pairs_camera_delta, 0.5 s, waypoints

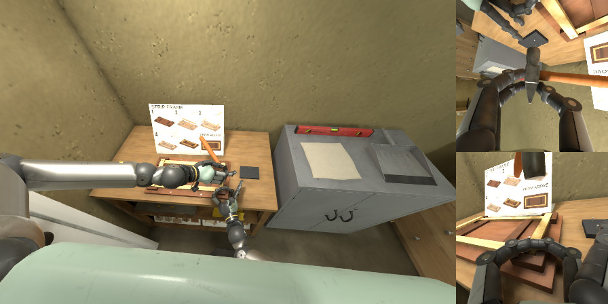R -34 178 771, -32 -71 63, 94 -18 27, 0, tips 0 -9 128, 23 104 128, 0 3 129, -23 102 129. L -21 73 658, 67 -3 74, -60 -61 52, 14, tips 0 14 144, 23 -18 146, 0 -18 145, -23 -50 152. Base. Head 5 52. Camera 765, 0 -62 -79

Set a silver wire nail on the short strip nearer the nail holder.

R: position x=-2 y=+0 z=-1 rotation rx=+0.0 ry=+0.1 rz=-0.1 thumb thumb_x=+0 thumb_y=+6 thumb_z=-4 index index_x=+0 index_y=+0 index_z=+0 middle middle_x=+0 middle_y=-10 middle_z=-7 ring ring_x=+0 ring_y=+0 ring_z=+0 | L: position x=-1 y=-2 z=-1 rotation rx=+0.2 ry=+0.1 rz=-0.1 grip=-14 thumb thumb_x=+0 thumb_y=-19 thumb_z=-10 index index_x=+0 index_y=+15 index_z=-6 middle middle_x=+0 middle_y=+14 middle_z=-5 ring ring_x=+0 ring_y=+6 ring_z=-1 | base forward=+0 left=+0 turn_left=+0.0
